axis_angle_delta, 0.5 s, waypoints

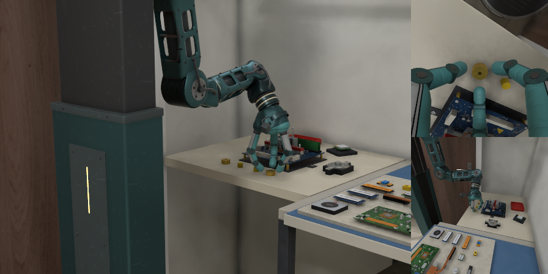R 382 -66 28, 0 0 -100, 7 100 0, 40, tips 0 -29 153, 24 14 152, -24 14 153. Base. Camera -990 -1037 496, 73 64 -23, 66 -75 -1

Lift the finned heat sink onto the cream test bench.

position: 5.0 2.1 7.8; rotation: 0.06 0.03 1.00 4.0; gripper: 8.6; thumb: 0.0 -2.3 0.0; index: 2.0 1.1 0.0; middle: -2.0 1.2 0.0
